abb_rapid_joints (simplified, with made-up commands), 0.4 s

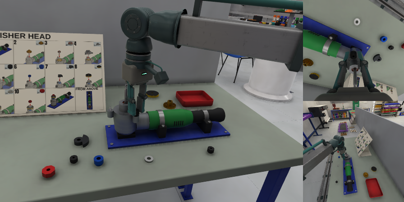R joints 37 91 202 202 0 -91 -155, 739 -522 121, 0 0 -100, 89 46 0, 18. Torso joints 687. Base. Camera 846 -4 403, -25 -86 -44, -97 25 7
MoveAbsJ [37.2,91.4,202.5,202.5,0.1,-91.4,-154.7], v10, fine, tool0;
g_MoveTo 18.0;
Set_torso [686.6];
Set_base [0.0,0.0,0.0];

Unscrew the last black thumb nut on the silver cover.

MoveAbsJ [37.2,91.4,202.2,202.2,0.1,-91.4,-158.4], v10, fine, tool0;
g_MoveTo 33.0;
Set_base [-0.2,0.0,0.0];
